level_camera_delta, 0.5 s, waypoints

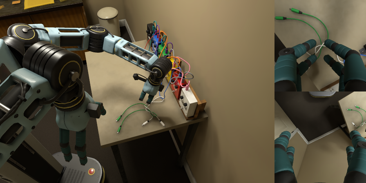R -141 443 231, 0 100 0, 23 0 97, 112, tips 19 -66 131, 19 66 131, -19 66 131, -19 -66 131. L 8 771 579, -28 96 8, 31 1 95, 15, tips 19 15 131, 19 -15 131, -19 -15 131, -19 15 131. Base. Camera 888, -3 78 62, 100 4 0

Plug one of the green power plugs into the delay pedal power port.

R500500500 L511523495491579487501t500501501i500500500m500500500r500500500 B500500500
